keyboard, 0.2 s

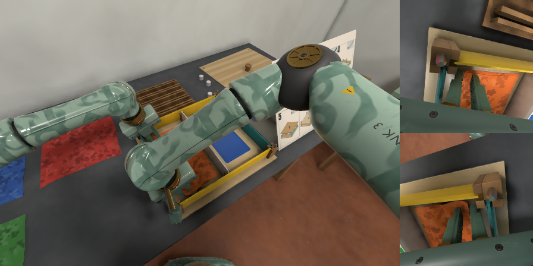R -46 486 177, 23 96 14, -82 27 -51, 14. L -162 486 364, 22 97 14, 82 -26 51, 15. Base. Head 0 52. Camera 517, 0 79 62, 100 0 0

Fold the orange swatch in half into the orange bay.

R> a1 r2 s1 L> a1 r2
